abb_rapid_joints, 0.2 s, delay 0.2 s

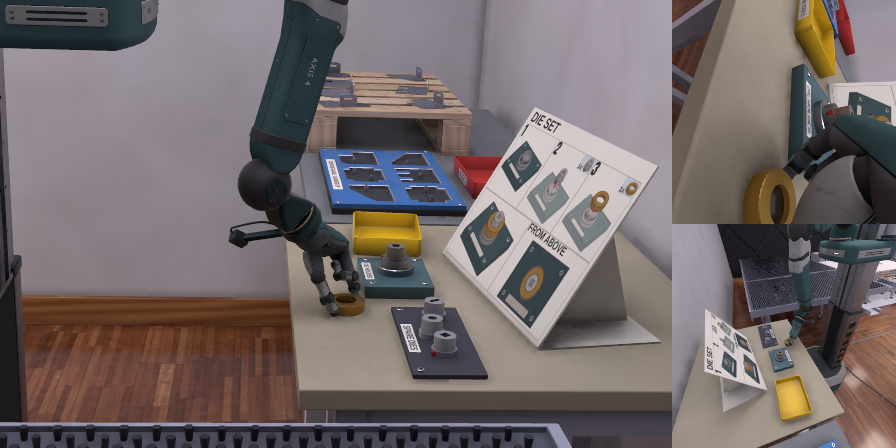R joints -25 92 106 -61 -38, 427 163 15, 35 -25 -91, 58 82 0, 35, tips 15 13 124, 15 81 125, 6 45 63. Torso joints 942. Camera 252 -1343 600, 10 95 -29, 99 -9 4
MoveAbsJ [-25.2,91.5,106.0,-61.1,-38.1], vmax, fine, tool0;
g_MoveTo 34.6;
Set_thumb [15.3,13.4,124.3];
Set_index [15.1,81.1,125.5];
Set_middle [6.3,45.0,62.7];
Set_torso [942.4];

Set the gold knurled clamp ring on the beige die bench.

g_MoveTo 46.9;
Set_thumb [15.0,3.6,124.3];
Set_index [15.2,90.9,125.5];
Set_middle [6.3,44.0,67.7];
